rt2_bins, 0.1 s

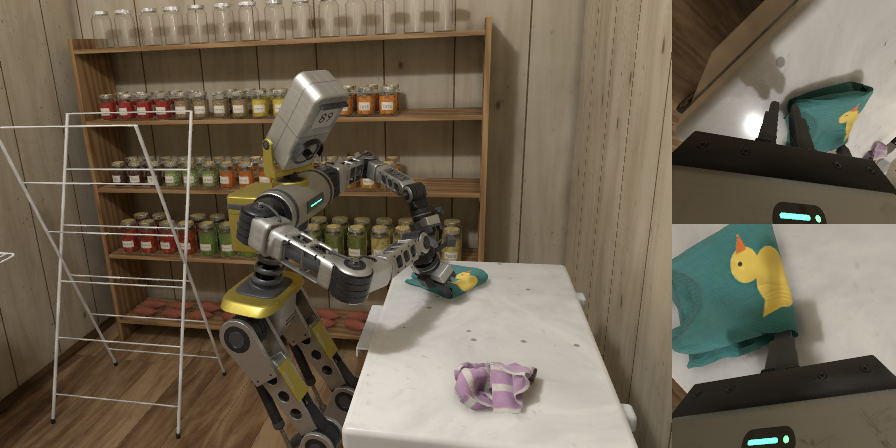R 461 65 868, 31 48 -82, 85 -53 0, 0. L 380 290 885, 36 -26 -90, 67 -60 44, 16. Base. Camera 724 -1401 1535, -35 89 -30, 93 36 -4

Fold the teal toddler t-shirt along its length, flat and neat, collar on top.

0 127 125 129 128 128 128 255 130 128 135 127 136 129 219 128 128 128
